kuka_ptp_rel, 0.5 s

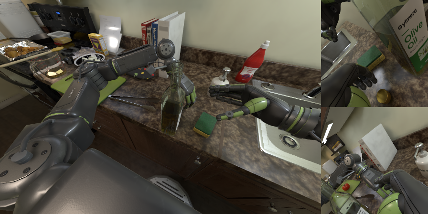R joints 115 64 -110 135 -71 7 -111, 350 -18 188, -30 91 -30, 95 32 2, 94, tips 15 -8 124, 21 101 126, 4 102 125, -13 102 122, -28 101 104. L joints 83 42 -71 98 114 -80 -49, 431 103 48, 0 1 -100, 24 97 1, 53, tips 15 -13 124, 21 -81 125, 4 -82 126, -12 -81 122, -27 -83 109. Torso joints 356. Head 26 49. Camera 92 34 406, 59 29 -76, 44 -90 0

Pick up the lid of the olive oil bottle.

R: GRIP(93.5)
L: PTP_REL {A1 -3.43, A2 0.10, A3 -0.96, A4 0.91, A5 -2.61, A6 2.68, A7 -1.12}
L: GRIP(52.3)
L: SET_thumb({thumb_x 0.0, thumb_y 1.0, thumb_z 0.0})
